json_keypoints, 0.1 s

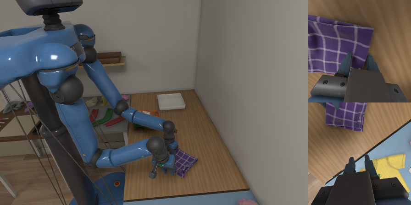R 442 -287 151, 27 11 -96, 85 -49 18, 28. L 498 -70 14, 4 -5 -100, -64 76 -6, 42. Camera 319 -837 895, 10 84 -53, 99 -15 -5
{"right": {"points": [409.8, -300.5, 266.0, 421.6, -274.9, 146.9, 462.9, -298.6, 155.7]}, "left": {"points": [493.4, -64.9, 133.7, 478.4, -46.8, 12.0, 518.4, -94.1, 15.8]}}

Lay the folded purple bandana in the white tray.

{"right": {"points": [410.0, -300.8, 266.0, 421.9, -275.2, 146.9, 463.1, -298.9, 155.7]}, "left": {"points": [493.4, -65.1, 131.3, 479.8, -48.7, 9.6, 517.9, -93.6, 13.6]}}
